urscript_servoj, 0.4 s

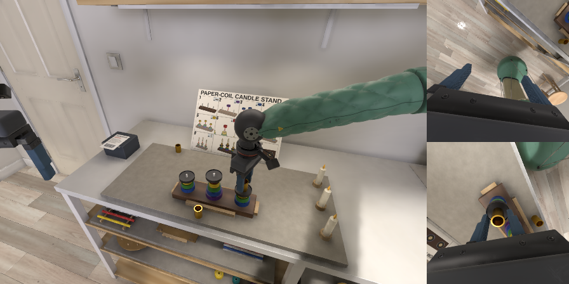R joints 111 42 -116 126 -85 72 29, 602 -117 126, 0 0 -100, -78 63 0, 39. L joints 124 81 -98 140 -67 102 -119, 447 364 326, 0 0 -100, 0 -100 0, 110. Torso joints 607. Camera 149 -1 586, 83 -3 -55, -4 -100 0
servoj([1.9323, 0.7343, -2.0230, 2.2012, -1.4758, 1.2502, 0.5039]) # right
rq_move(164) # right
servoj([2.1652, 1.4124, -1.7131, 2.4441, -1.1705, 1.7765, -2.0739]) # left
rq_move(0) # left
set_torso([0.607])

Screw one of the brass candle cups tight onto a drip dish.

servoj([1.9122, 0.7438, -1.9998, 2.2004, -1.4802, 1.2635, -0.3453]) # right
servoj([2.1658, 1.4119, -1.7127, 2.4438, -1.1697, 1.7769, -2.0737]) # left
